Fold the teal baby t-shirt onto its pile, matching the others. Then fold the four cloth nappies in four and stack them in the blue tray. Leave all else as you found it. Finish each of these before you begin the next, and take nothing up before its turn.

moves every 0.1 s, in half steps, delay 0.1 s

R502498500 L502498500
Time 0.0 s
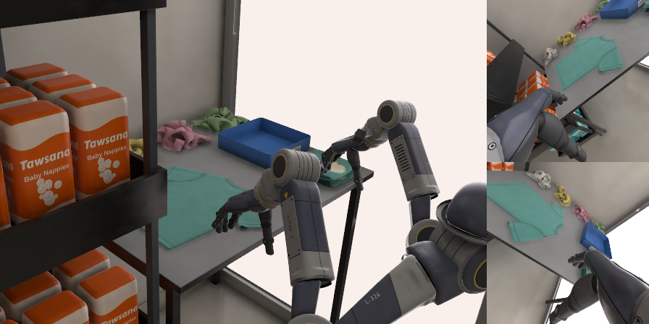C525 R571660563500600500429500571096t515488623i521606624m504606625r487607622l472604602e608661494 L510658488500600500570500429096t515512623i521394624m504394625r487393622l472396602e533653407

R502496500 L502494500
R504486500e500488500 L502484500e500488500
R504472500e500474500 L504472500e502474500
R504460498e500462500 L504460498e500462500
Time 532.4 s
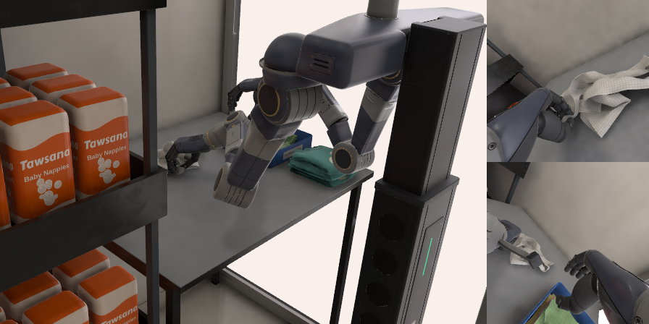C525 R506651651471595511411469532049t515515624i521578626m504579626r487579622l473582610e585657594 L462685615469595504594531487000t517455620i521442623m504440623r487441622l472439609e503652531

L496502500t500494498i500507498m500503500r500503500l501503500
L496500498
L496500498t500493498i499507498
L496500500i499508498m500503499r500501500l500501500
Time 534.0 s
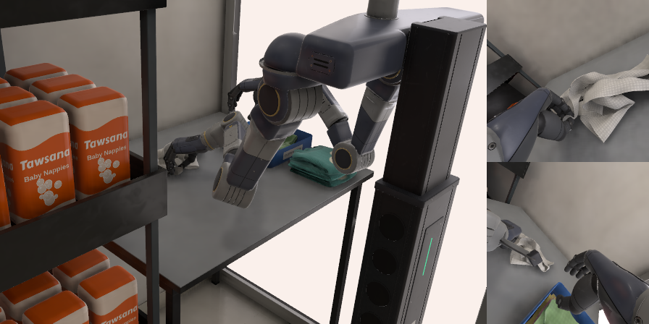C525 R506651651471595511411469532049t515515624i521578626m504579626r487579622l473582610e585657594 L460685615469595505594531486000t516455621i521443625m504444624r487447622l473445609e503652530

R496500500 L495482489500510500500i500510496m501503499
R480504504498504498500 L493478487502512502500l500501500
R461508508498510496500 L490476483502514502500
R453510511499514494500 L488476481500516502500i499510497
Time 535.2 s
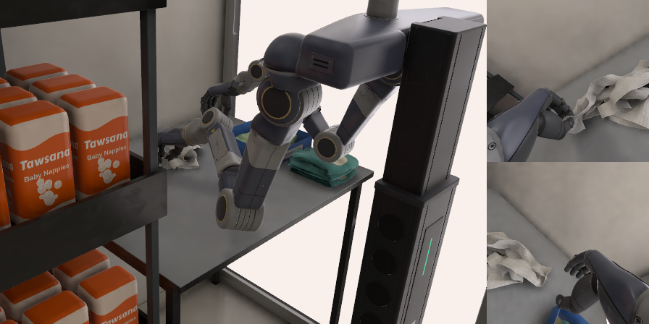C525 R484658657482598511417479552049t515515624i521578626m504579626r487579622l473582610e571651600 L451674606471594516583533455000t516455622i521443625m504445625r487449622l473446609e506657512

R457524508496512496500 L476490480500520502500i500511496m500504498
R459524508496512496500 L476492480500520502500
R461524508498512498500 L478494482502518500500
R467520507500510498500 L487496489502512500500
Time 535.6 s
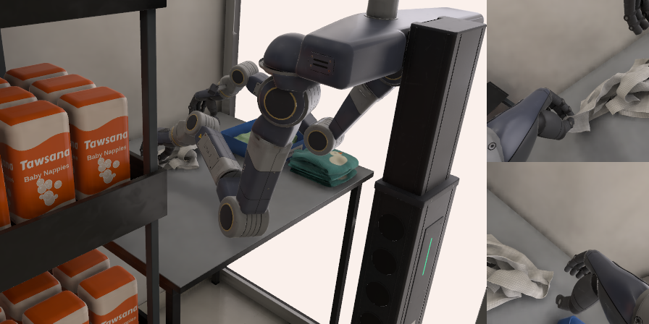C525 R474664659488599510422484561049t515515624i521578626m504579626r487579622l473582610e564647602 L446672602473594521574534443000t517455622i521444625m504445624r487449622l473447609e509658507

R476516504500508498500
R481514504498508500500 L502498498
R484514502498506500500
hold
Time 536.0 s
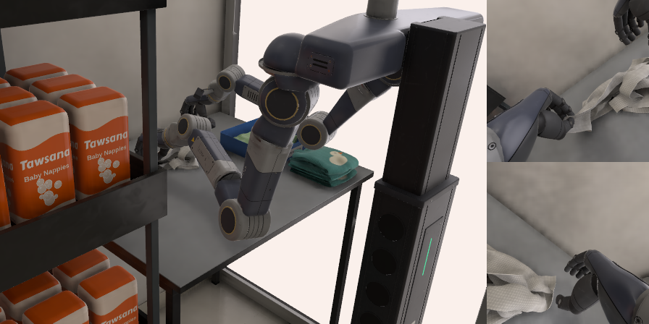C525 R468668660490599510426486566049t515515624i521578626m504579626r487579622l473582610e559643602 L444671601474594523571535439000t517455622i521444625m504445624r487449622l473447609e509659506

R498500500
hold
hold
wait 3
R502500500
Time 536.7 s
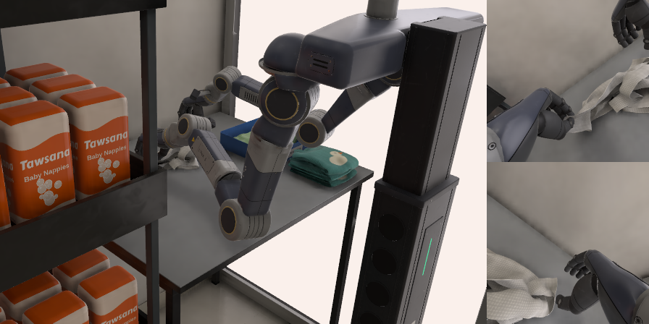C525 R466669661490599510427486567049t515515624i521578626m504579626r487579622l473582610e558642603 L444671601474594523571535439000t517455622i521444625m504445624r487449622l473447609e509659506

hold
hold
hold
R494510503494500495500t500501500m500499500l500499500
R485522509491500489500t500502500i500499500m500499499r500499500l500498500
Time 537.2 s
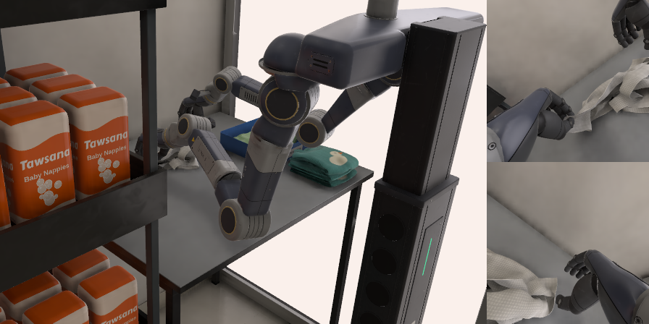C525 R466670661490599509427486567049t515515624i521578626m504579626r487579622l473582610e558642603 L444671601474594523571535439000t517455622i521444625m504445624r487449622l473447609e509659506

R481526510489500487500t500501500m500498500
R479526510487498487500t500501500m500499500r500498500
R481524510487498489500t501505500i500497500m500498500
R483524508489498489500t500501500i500499500m500499500
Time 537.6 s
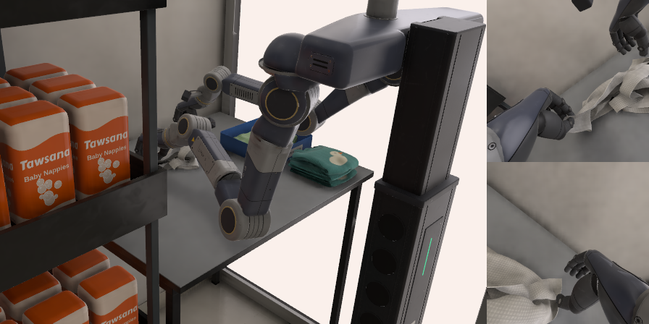C525 R462676663500600501426499567047t515516624i521577626m504578626r487578622l473580610e551633607 L444671601474594523571535439000t517455622i521444625m504445624r487449622l473447609e509659506

R492520503
R500514500
R504514498
R502514498
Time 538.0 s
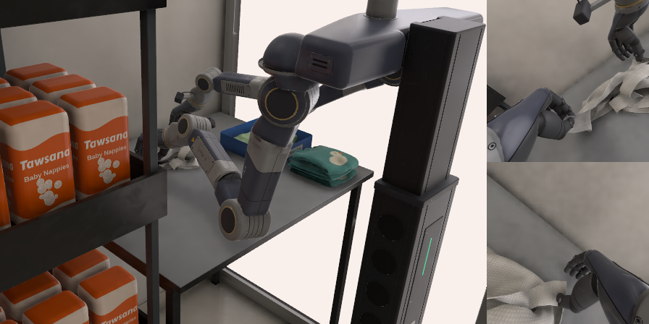C525 R460680664505600496425506566044t515518624i521576626m504577626r487577622l473580610e546625610 L444671601474594523571535439000t517455622i521444625m504445624r487449622l473447609e509659506

R502516498
R502514498
R502512498
R504512498
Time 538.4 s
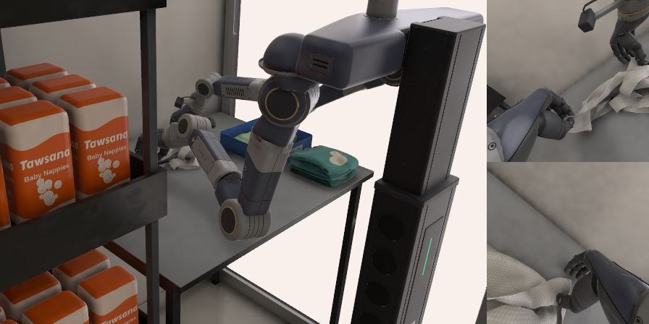C525 R460684664505600496425506566044t515517624i521576626m504577626r487577622l473580610e546625610 L444671601474594523571535439000t517455622i521444625m504445624r487449622l473447609e509659506

R504506498
Ri500499500m500499500r500497500l500498500
R506504497t500505499i500496499m500498499r500493500l500492500
R507504495t501512498i500493499m500496499
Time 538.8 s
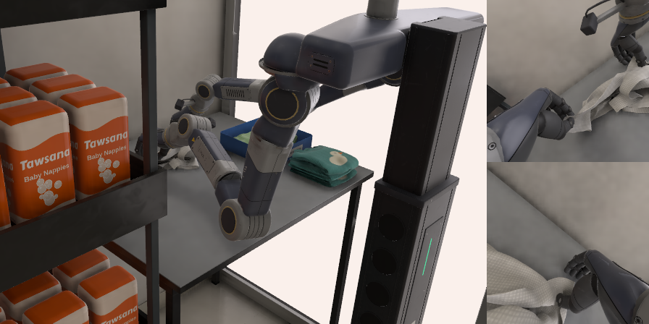C525 R460685664504600497425505566044t515517624i521576626m504576626r487577622l473579610e546625610 L444671601474594523571535439000t517455622i521444625m504445624r487449622l473447609e509659506

R509504493t501518497i499490499m500495499
R509504493t501516497i499491499m500495499r500497500l500497500
R509502493t501514497i500491498m500494499r500496500l500497500
R509502493t501512497i500491498m500493499r500495500l500495500
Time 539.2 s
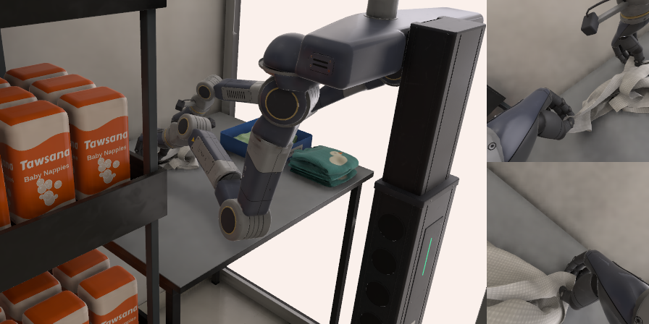C525 R460685663504600497425505566021t516533622i521567624m504571624r487570622l472572610e547627610 L444671601474594523571535439000t517455622i521444625m504445624r487449622l473447609e509659506

R507500495t501509497i500493498m500494499r500495500l500495500
R507500495t500506498i500494499m500494500r500495500l500495500
R507498495t500504499i500496500r500496500l500496499
R507498495i500495500m500497500r500496500l500496499
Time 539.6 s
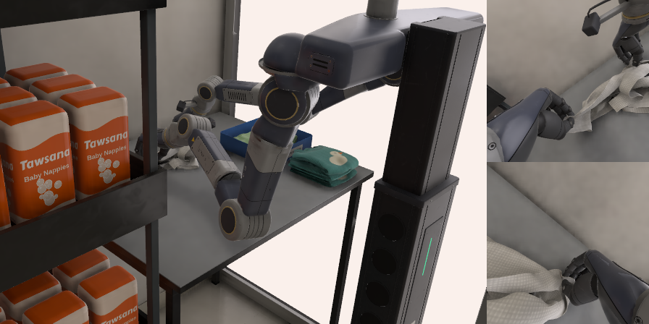C525 R461686662505600496425506566002t517544619i521559622m504563623r487564622l472566610e548629609 L444671601474594523571535439000t517455622i521444625m504445624r487449622l473447609e509659506

R507498495t500506499i500494499m500497500r500497500l500496500
R507500495t500507498i500494498m500496499r500496500l500497500
R506500497t500508498i499493498m500496500l500497500
R506500497t500508497i499492498m500497500r500497500l500497500
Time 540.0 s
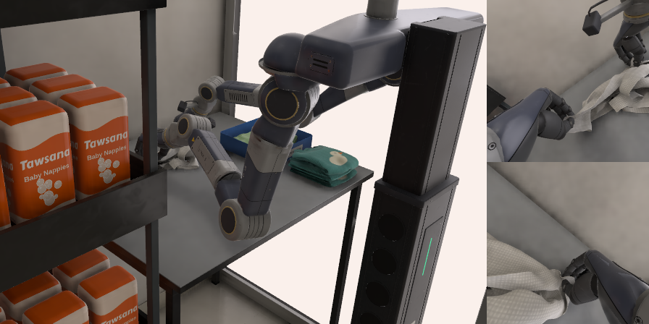C525 R462686661504600496425506566000t517545620i521557624m504559623r487559622l472561609e549630608 L444671601474594523571535439000t517455622i521444625m504445624r487449622l473447609e509659506

R507500495t501509497m500497500r500497500l500497500
R509502495i500490497m500497499l500497500
R509502495t501510496m500497499r500498500
R507502495t501511495i500489496m501496499r500498500l500498500
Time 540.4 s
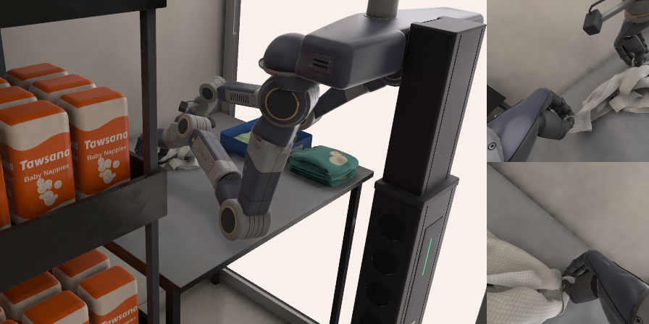C525 R463686661504600497425505566000t517545621i521557624m504557624r487556622l472557609e550632608 L444671601474594523571535439000t517455622i522444625m504445624r487449622l473447609e509659506

R507502495
R507502495
R506502497500500500500m500497499r500499500l500499500
hold
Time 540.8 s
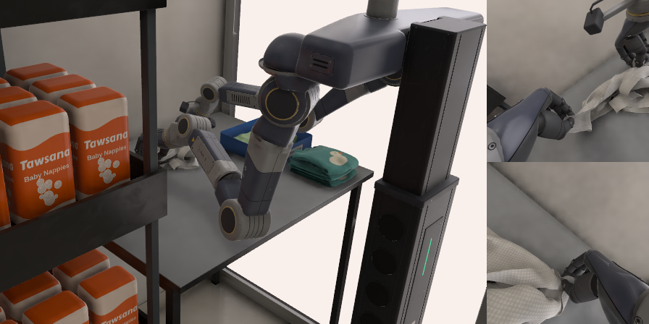C525 R464686660504600497425505566000t517545621i521557624m505555624r487554622l472556609e550633607 L444671601474594523571535439000t517455622i521444625m504445624r487449622l473447609e509659506

hold
Ri499489496
Rt500512495
hold
Rm500497499r500499500
Rl500499500
R504500498i499488496
R506488497502500504500 L498496498
R507472495503500508500m500497499 L494492497
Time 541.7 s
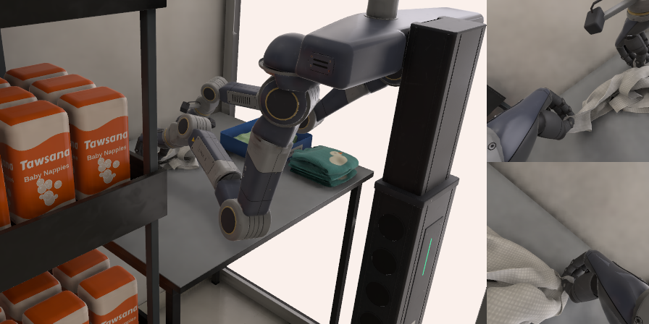C525 R464685660504600497425505566000t517545621i522556625m504555624r487552622l472554609e551634607 L444671601474594523571535439000t517455622i522444625m504445624r487449622l473447609e509659506

R507462495503502510500t501513495r500499500 L494488495500502502500
R507460493503500510500 L494486495502502502500
R507458491503500510500i498488496m500496499l500499500 L492484495502502502500
R509458491503500510500t501513494 L492482495502502502500
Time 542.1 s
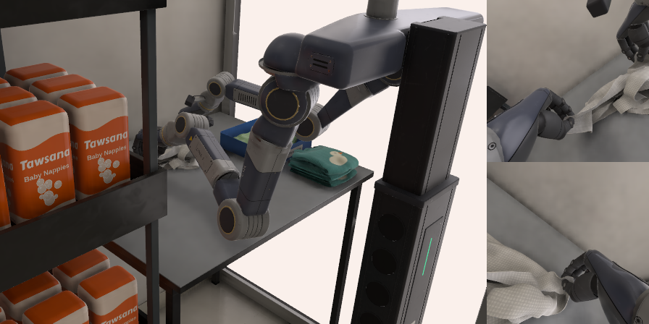C525 R465678659496600499425498567000t516545621i522556625m504555624r487551622l472554609e554638605 L443669600473593524570536438000t517455622i521444625m504445624r487449622l473447609e508658506

R509458491503500512500t501514494r500499500 L490478495502502502500
R509456489503500512500i499487495m501496498l500499500 L490474495502504502500
R512454485503500512500 L491468493502504502500
R512452483505500513500r500499500 L489464493504504502500
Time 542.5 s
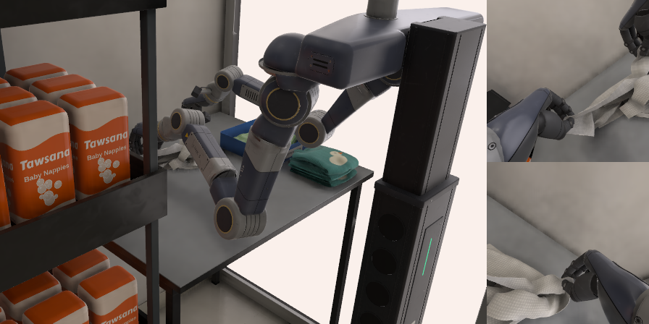C525 R466668657487599501426489567000t516545622i521556626m504554624r487550622l472553609e558642602 L440664599473593525568537437000t517455622i521444625m504445624r487449622l473447609e507658506

R514452483505502513500 L489462493504504504500
R514450483505502513500 L489460493502504504500
R514450481503500514500 L491456493502504502500
R512450481503500514500 L491454493504506502500
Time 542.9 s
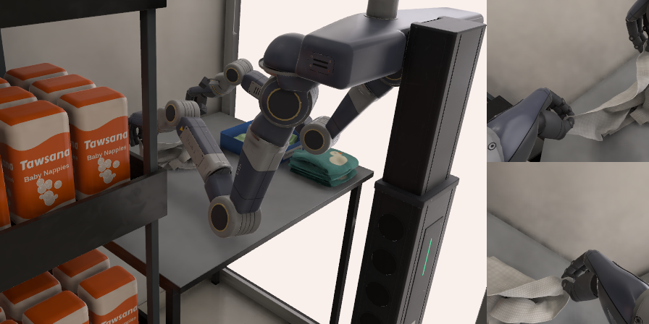C525 R468658653477597505428480567000t516545622i521556626m504554624r487550622l472552609e561646600 L437656598471592528565540436000t517455622i521444625m504445624r487449622l473447609e503657507

R512450483503500512500 L491454493504506502500e472490497
R512450485503500510500 L489454493504504504500e470488499
R512450485503500510500 L493456493504502504500
R511450487503500510500 L494456495504502502500
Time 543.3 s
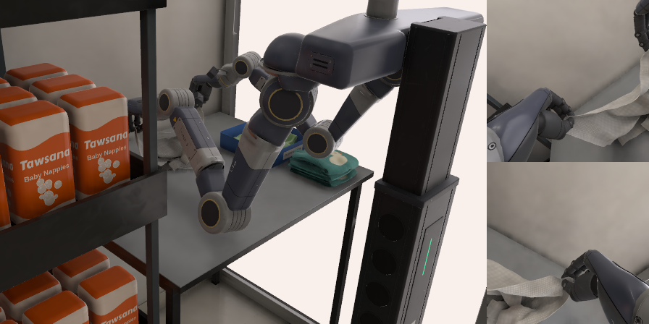C525 R470647650468594507431472566000t516545622i521556626m504554624r487550622l472552609e563648598 L435646597470590531562544435000t517455622i521444625m504445624r487449622l473447609e498655506

R511450489503502510500 L494454495504504502500
R509452489503502510500 L494454495
R509452489503500510500 L495454493504502504500
R509450489503500510500 L494454495504504504500
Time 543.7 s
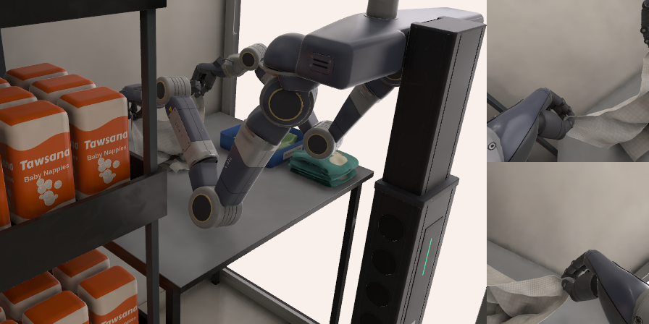C525 R472636647461591510434465566000t516545622i521556626m504554624r487550622l472552609e563648597 L433636596469589534560546435000t517455622i522444625m504445624r487449622l473447609e493653507

R509450489503502510500 L494454495
R509450489501502510500 L496452496504502502500
R509450491501500510500 L496452496504502502500
R509450491501500508500 L496452496504502502500
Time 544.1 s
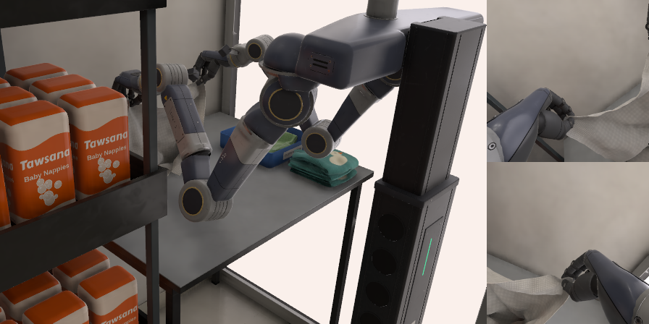C525 R473625645454588511437459566000t516545622i521556626m504554624r487550622l472552609e562647597 L431626595468587537558549435000t517455622i522444625m504445624r487449622l473447609e487650509

R509450491503502508500 L498450496504502504500
R507450491503502508500 L496450496504502504500
R507450491501502508500 L498450496504502502500e468474503
R509450493501502508500 L498448496504502502500
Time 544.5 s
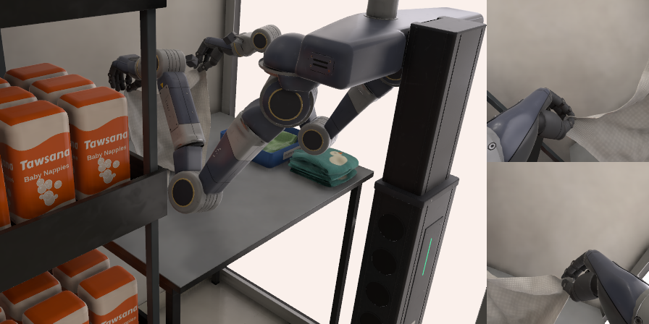C525 R474614643448585513441453566000t516545622i521556625m504554624r487550622l472552609e560645598 L430616594466585540555552435000t517455622i522444625m504445624r487449622l473447609e482645510

R509450493501502508500 L498448496504502502500
R507448493501502508500 L498448498504502502500
R507450493501500506500 L498446498504502504500
R507454495501500506500 L500450498
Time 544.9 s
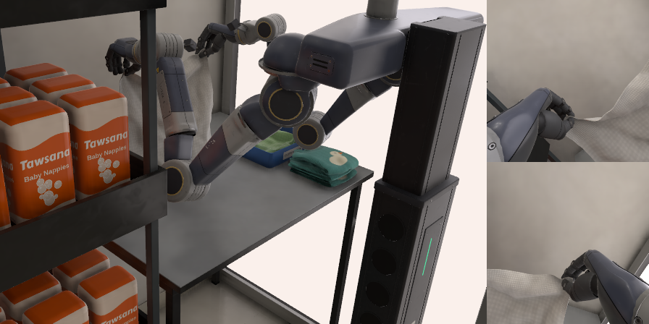C525 R475603642444581515445450566000t516545622i521556625m504554624r487550622l472552609e556642599 L429604594465584542554555436000t517455622i522444625m504445624r487449622l473447609e475640511

R506470497 L502468498502500502500
hold
hold
hold
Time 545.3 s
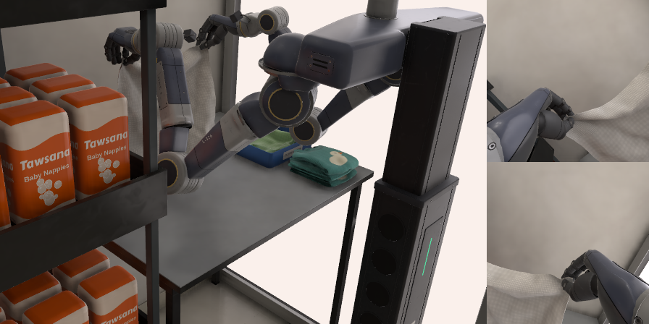C525 R476598641442580515446448566000t516545622i521556625m504554624r487550622l472552609e553639600 L429599594464583543553556436000t517455622i522444625m504445624r487449622l473447609e472636513

hold
hold
hold
hold
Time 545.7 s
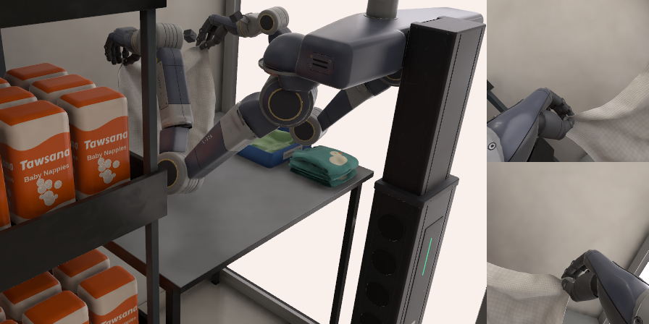C525 R475598641442580515446448566000t516545622i521556625m504554624r487550622l472552609e553639600 L429599594464583543553556436000t517455622i522444625m504445624r487449622l473447609e472636513

hold
hold
hold
hold
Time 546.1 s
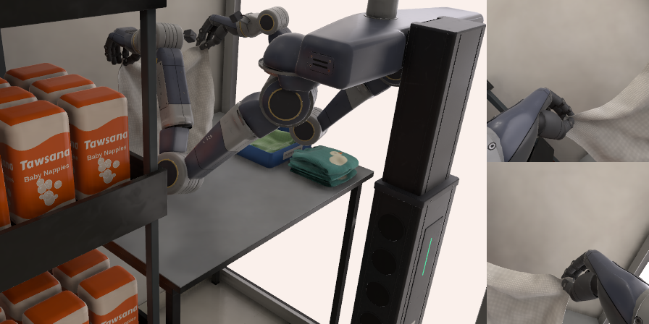C525 R475598641442580515446448566000t516545622i521556625m504554624r487550622l472552609e553639600 L429599594464583543553556436000t517455622i522444625m504445624r487449622l473447609e472636513

hold
hold
hold
hold
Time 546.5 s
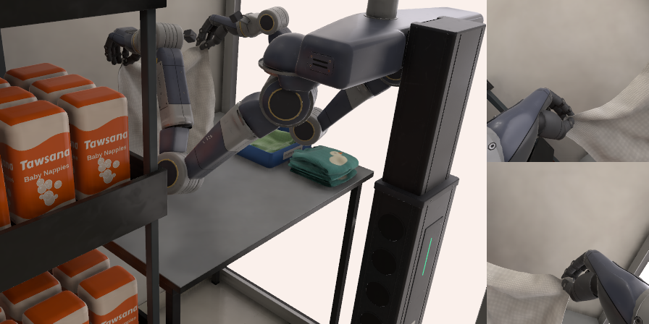C525 R475598641442580515446448566000t516545622i521556625m504554624r487550622l472552609e553639600 L429599594464583543553556436000t517455622i522444625m504445624r487449622l473447609e472636513

hold
hold
hold
hold
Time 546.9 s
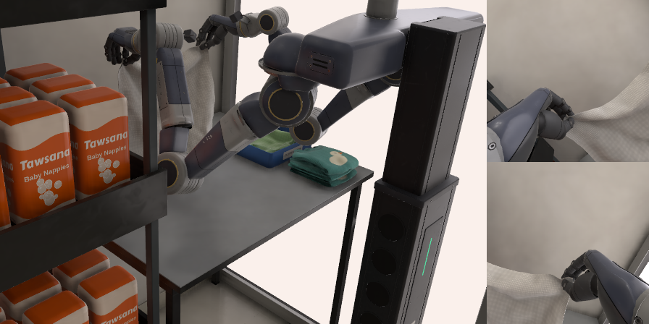C525 R475598641442580515446448566000t516545622i521556625m504554624r487550622l472552609e553639600 L429599594464583543553556436000t517455622i522444625m504445624r487449622l473447609e472636513

hold
hold
hold
hold
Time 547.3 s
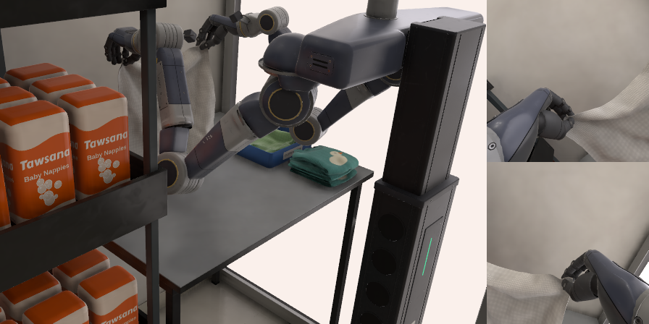C525 R475598641442580515446448566000t516545622i521556625m504554624r487550622l472552609e553639600 L429599594464583543553556436000t517455622i522444625m504445624r487449622l473447609e472636513

hold
hold
hold
hold
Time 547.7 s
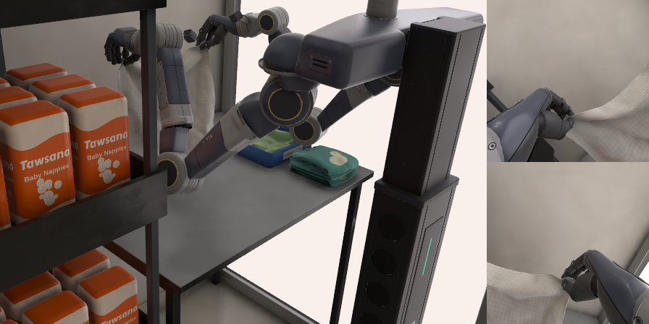C525 R475598641442580515446448566000t516545622i521556625m504554624r487550622l472552609e553639600 L429599594464583543553556436000t517455622i522444625m504445624r487449622l473447609e472636513

hold
hold
R500498502 L500498502
R486500521504502498500 L482498516
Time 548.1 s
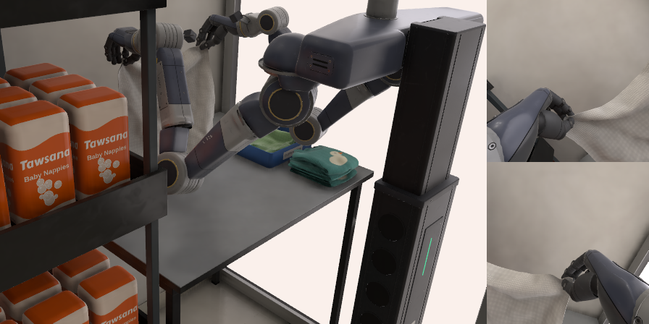C525 R475598641442580515446448566000t516545622i521556625m504554624r487550622l472552609e553639600 L429599594464583543553556436000t517455622i522444625m504445624r487449622l473447609e472636513

R472500539508502497500 L465500531
R474504538508500497500 L467504531
R485506527506500497500 L480508522
R499510506 L498508504
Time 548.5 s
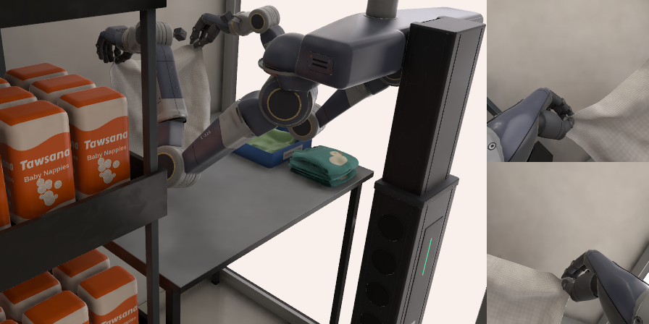C525 R470599649444581519445447564000t516545622i521556625m504554624r487550622l472552609e552637602 L422600599465583543553556436000t517455622i522444625m504445624r487449622l473447609e470634515

R513512489 L513512487500500500500
R525520474500500500500 L525520474
R533526467 L533526469498500498500
R538532466498498498500 L538530466496500498500
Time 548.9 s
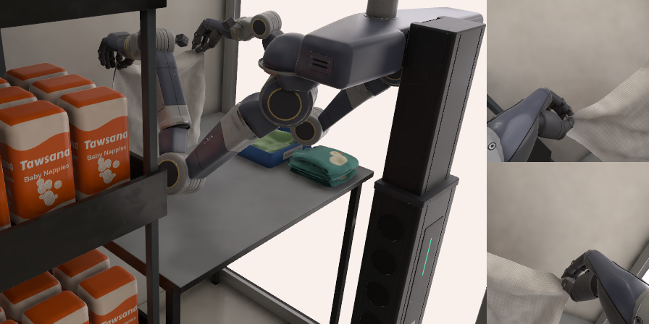C525 R473603646445581520444446564000t516545622i521556625m504554624r487550622l472552609e554640601 L425604596465583543553556436000t517455622i522444625m504445624r487449622l473447609e473637514

R538532466496498496500 L538530466496500498500
R535528467496500496500 L535530467496500498500e525524474
R533526467496500496500 L533528467496500498500
R533524467496498496500 L533526467494500495500
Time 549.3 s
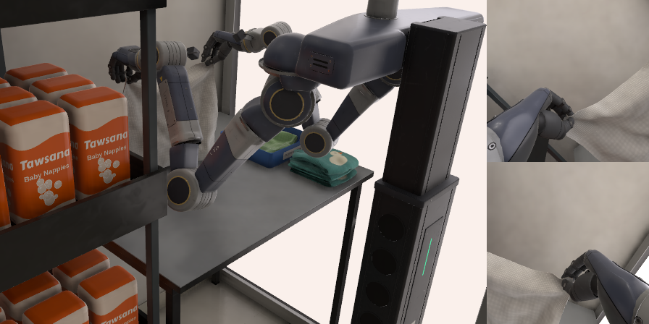C525 R481610638447583518443449564000t516545622i521556625m504554624r487550622l472552609e561646597 L432611589466585541554553435000t517455622i522444625m504445624r487449622l473447609e479643509

R533526467496498496500 L533524469494500495500
R533526469496498496500 L533524469494500495500
R535526469494498495500 L535526469494502495500
R535524467495498493500 L535524467494502495500
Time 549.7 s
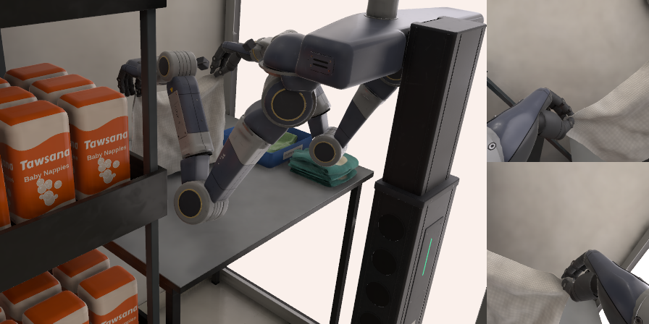C525 R488616631449585515440453565000t516545622i521556625m504554624r487550622l472552609e567651593 L439617582469587538556549433000t517455622i522444625m504445624r487449622l473447609e485648505

R533526467495498493500 L533524467492500495500
R531526467495498493500 L533526469492500495500
R533526469495498493500 L533526469493500493500
R533526469495498493500 L533526469493500493500
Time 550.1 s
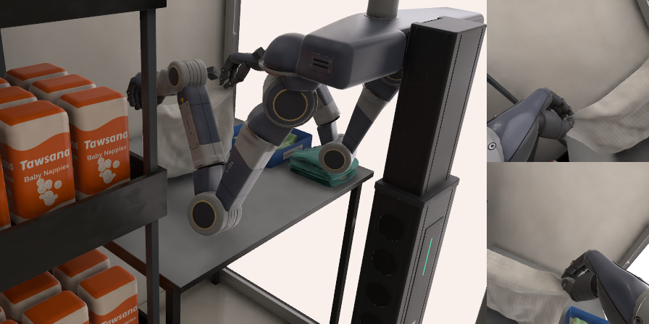C525 R495622624453588511437458566000t516545622i521556626m504554624r487550622l472552609e573654589 L447623575472590534557544430000t517455622i522444625m504445624r487449622l473447609e493653502

R533526469495498493500 L533526469492500495500
R531526469495498493500 L531528469492500495500
R531528469493498493500 L531528469493500493500
R531528471493498491500 L531528471491500493500
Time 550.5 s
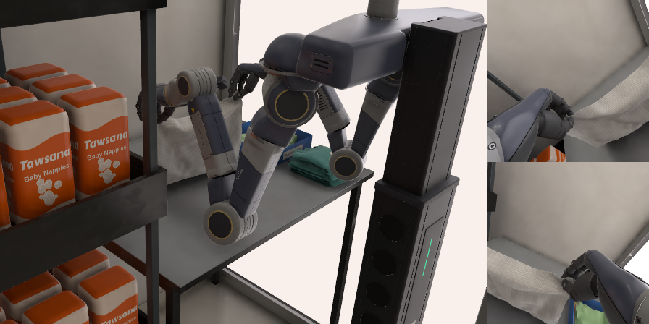C525 R502628617457590507435464566000t516545622i521556626m504554624r487550622l472552609e580657586 L454629568476593529559538429000t517455622i522444625m504445624r487449622l473447609e501656500

R531528471493496491500 L531528471491500493500
R531530471493496491500 L531530471491500493500
R531530471493498491500 L531530471491500493500
R531528471493498491500 L531528471491500493500
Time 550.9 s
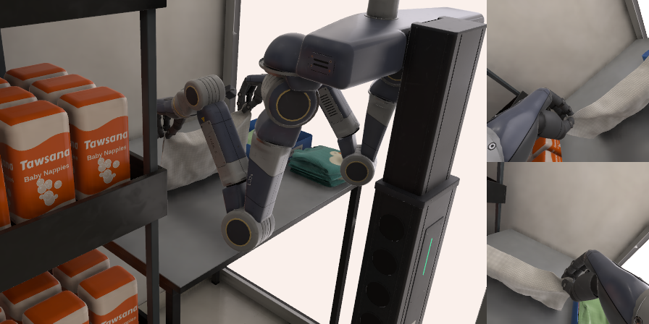C525 R509635611463593501431472567000t516545622i521556626m504554624r487550622l472552609e587659583 L460636562481595523561530426000t517455622i522444625m504445624r487449622l473447609e511659499

R529528471493496491500 L531528471491500493500
R529530471493496491500 L531530471491500493500
R529530471493498491500 L529530471491500493500
R529530471493498491500 L529528471491500493500
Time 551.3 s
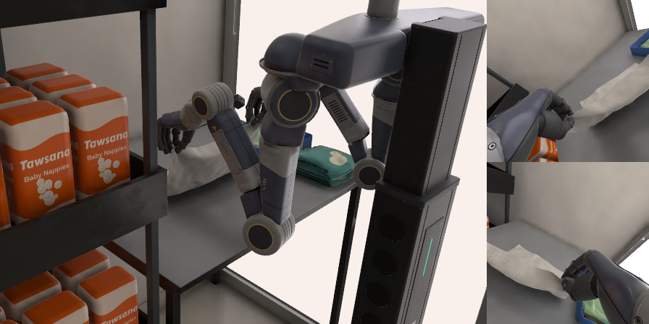C525 R515641604469595495428480566000t516545622i521556626m504554624r487550622l472552609e595660580 L467642555486598517562522425000t517455622i522444625m504445624r487449622l473447609e522661500

R529530471493496491500 L529528473491500491500
R529530471493496491500 L529530473491500491500
R529528473491498491500 L529530471491500493500
R529528473491498491500 L529530473489500493500
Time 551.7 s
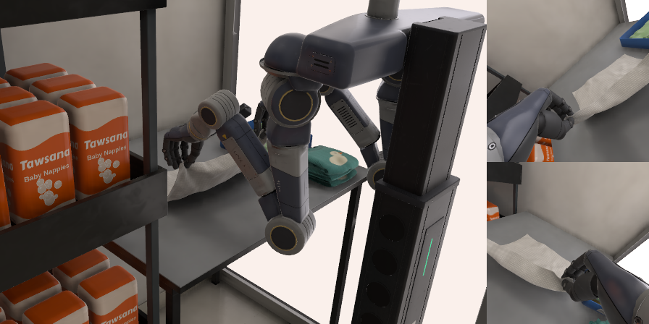C525 R521648598476596490426488566000t516545622i521556626m504554624r487550622l472552609e603661577 L473649549492599510563513424000t517455622i522444625m504445624r487449622l473447609e534660501

R527528474493496491500 L527528474491500493500
R516518483 L516518483494500495500
R505506494498500498500
R500500498
